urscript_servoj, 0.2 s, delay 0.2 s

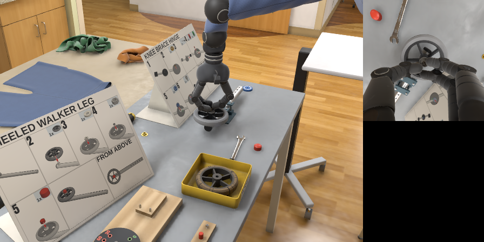R joints 111 39 -114 98 -77 15 105, 801 -260 919, -1 1 -100, 74 67 0, 0, tips 0 -14 159, 15 14 161, -15 4 157. Torso joints 602. Base. Camera 116 740 1585, 55 -66 -51, -77 -64 1
servoj([1.9403, 0.6787, -1.9921, 1.7079, -1.3509, 0.2647, 1.8273])
rq_move(255)
set_thumb([0.000, -0.014, 0.159])
set_index([0.015, 0.014, 0.161])
set_middle([-0.015, 0.004, 0.157])
set_torso([0.602])
set_base([0.000, 0.000, 0.0000])

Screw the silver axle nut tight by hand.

servoj([1.8982, 0.6987, -1.9223, 1.7129, -1.3990, 0.2327, 2.5647])
set_thumb([0.000, -0.006, 0.154])
set_index([0.015, 0.003, 0.155])
set_base([0.000, 0.000, -0.0004])
